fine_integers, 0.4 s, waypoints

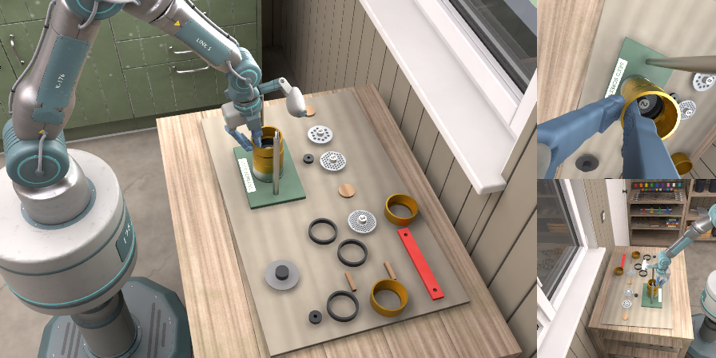R 499 152 141, 10 2 -99, 95 30 10, 6. Base. Camera 492 -837 1182, 3 64 -77, 100 -4 0
49923,15153,14097,18138,24724,1158,593,0,0,0

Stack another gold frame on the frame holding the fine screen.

50185,15313,13782,18478,25214,52,39,36,94,0
